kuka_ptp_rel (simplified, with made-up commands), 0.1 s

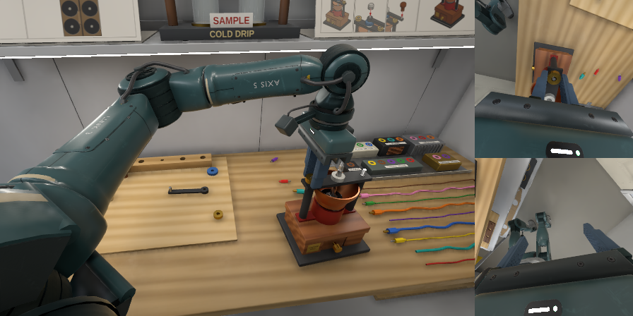R joints -3 117 35 124 -50 98 -134, 290 -299 1080, 0 0 -100, 0 -100 0, 110. L joints 96 32 -83 94 -85 100 -163, 476 123 961, 1 1 -100, 72 69 1, 25. Torso joints 311. Base. Head 35 35. Camera 101 50 1256, 67 46 -58, 57 -82 0

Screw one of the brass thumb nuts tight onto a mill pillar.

R: PTP_REL {A1 0.06, A2 -0.06, A3 -0.01, A4 0.03, A5 -0.01, A6 0.04, A7 0.01}
L: PTP_REL {A1 0.13, A2 0.03, A3 -0.15, A4 0.00, A5 0.19, A6 0.01, A7 11.01}
L: GRIP(39.9)
